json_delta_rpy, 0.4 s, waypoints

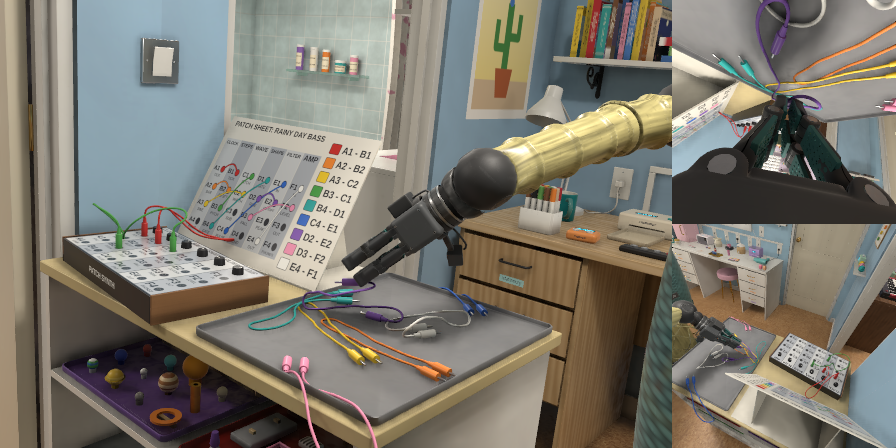R 661 -57 918, 66 32 -68, -44 90 -1, 5. Base. Camera -20 678 1217, 69 -68 -23, -69 -72 8

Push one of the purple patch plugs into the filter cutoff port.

{"arm": {"position": {"x": 49.0, "y": 32.8, "z": 21.7}, "rotation": {"roll": -6.9, "pitch": 14.7, "yaw": 19.7}, "grip": 0.00}, "base": {"forward": -0.1, "left": 0.0, "turn_left": 0.0}}
